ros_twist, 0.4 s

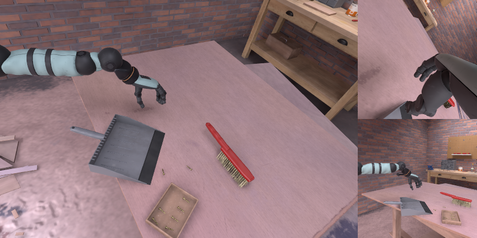R 712 -278 940, 9 -29 -95, 100 0 9, 56, tips 15 11 124, 24 83 126, 5 82 125, -14 82 122, -35 82 109. Base. Camera 406 -837 1536, 44 53 -72, 85 -51 15

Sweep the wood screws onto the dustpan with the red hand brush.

twist: {linear: {x: 0.000, y: 0.000, z: 0.000}, angular: {x: 0.00, y: 0.00, z: 0.00}}
gripper: {position: 0.056}
thumb: {thumb_x: 0.000, thumb_y: 0.000, thumb_z: 0.000}
index: {index_x: 0.000, index_y: 0.000, index_z: 0.000}
middle: {middle_x: 0.000, middle_y: 0.000, middle_z: 0.000}
ring: {ring_x: 0.000, ring_y: 0.000, ring_z: 0.000}
little: {little_x: 0.000, little_y: 0.000, little_z: 0.000}
cmd_vel: {linear: {x: 0.148, y: -0.253}, angular: {z: -0.003}}
